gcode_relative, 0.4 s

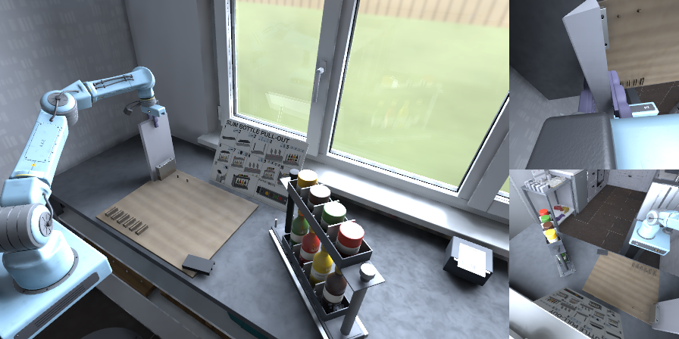R 678 205 279, -1 -2 -100, 1 -100 2, 19. Base. Camera -76 -800 886, 69 43 -58, 54 -84 1

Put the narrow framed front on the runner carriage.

G91 G1 X0.6 Y-0.4 Z29.5 A0.0 B0.0 C0.0 S0.4
